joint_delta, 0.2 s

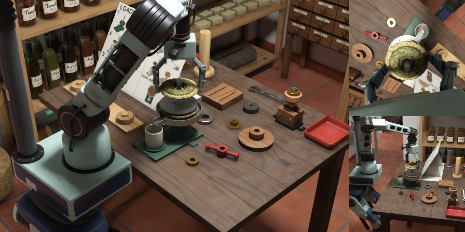R joints 77 35 97 119 -37 70 -10, 397 -12 185, 0 0 -100, -71 71 0, 122. Torso joints 305. Base. Camera -675 -991 1059, 61 57 -56, 68 -73 0

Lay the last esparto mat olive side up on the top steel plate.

R476509456531472452517489 B500500500
